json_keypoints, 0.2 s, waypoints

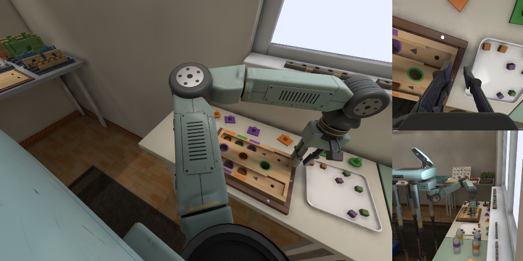R 647 -99 74, 0 1 -100, 34 -94 -1, 25. Base. Camera 223 43 514, 58 37 -73, 54 -84 0
{"arm": {"points": [647.2, -99.4, 194.2, 639.5, -77.6, 74.4, 654.6, -119.6, 74.1]}, "base": [0.0, 0.0, 0.000]}

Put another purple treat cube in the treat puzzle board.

{"arm": {"points": [659.8, -153.5, 194.3, 651.5, -133.1, 74.3, 669.1, -174.1, 74.4]}, "base": [-0.1, 0.0, 0.000]}
